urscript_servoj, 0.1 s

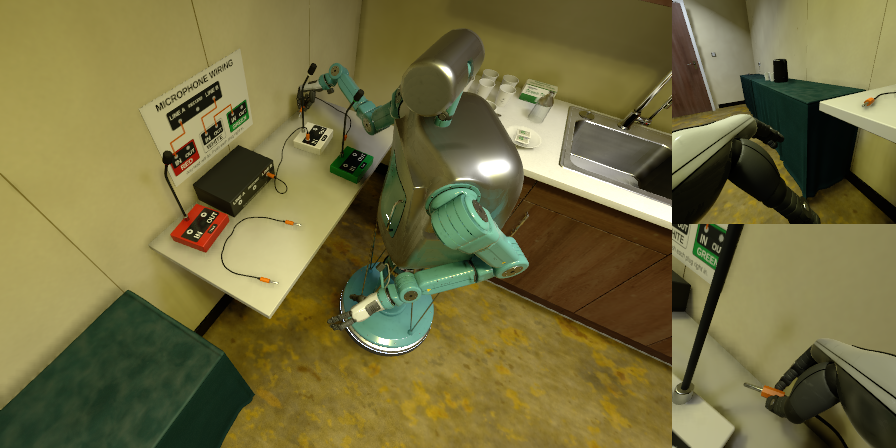R joints 17 36 56 73 51 -75 -35, 413 -666 93, 29 14 -95, 92 -33 23, 4, tips 18 31 124, 16 56 125, 6 44 63. L joints -45 -6 4 126 -22 -17 72, 285 248 -26, 56 -32 -76, -63 -77 -14, 96, tips 15 12 123, 21 -106 124, 4 -106 125. Torso joints 315. Base. Camera 387 654 960, -8 -60 -80, -100 6 6
servoj([0.2952, 0.6253, 0.9710, 1.2707, 0.8977, -1.3043, -0.6118]) # right
rq_move(245) # right
set_thumb([0.018, 0.031, 0.124]) # right
set_index([0.016, 0.056, 0.125]) # right
set_middle([0.006, 0.044, 0.063]) # right
servoj([-0.7831, -0.1130, 0.0631, 2.1915, -0.3858, -0.2909, 1.2526]) # left
rq_move(0) # left
set_thumb([0.015, 0.012, 0.123]) # left
set_index([0.021, -0.106, 0.124]) # left
set_middle([0.004, -0.106, 0.125]) # left
set_torso([0.315])
set_base([0.000, 0.000, 0.0000])

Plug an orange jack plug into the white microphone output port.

servoj([0.2255, 0.6245, 0.9993, 1.4129, 0.9363, -1.3347, -0.6927]) # right
rq_move(255) # right
set_thumb([0.018, 0.041, 0.121]) # right
set_index([0.017, 0.047, 0.123]) # right
set_middle([0.006, 0.045, 0.063]) # right
set_base([0.000, 0.000, -0.0001])
